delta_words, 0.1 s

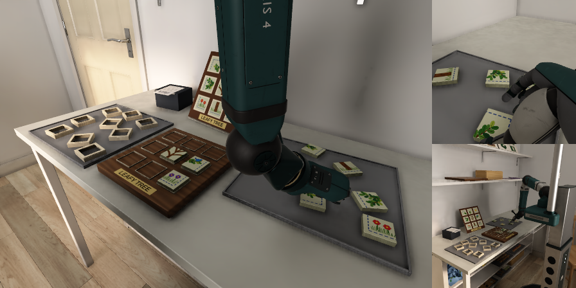R 213 312 355, 24 78 58, 92 0 -39, 42, tips 15 8 125, 15 85 126, 6 44 74. Camera 351, 1 50 87, 100 -2 0

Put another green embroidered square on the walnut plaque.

R down 3 tipaway 0 close 2t500502500i500498500m500500500
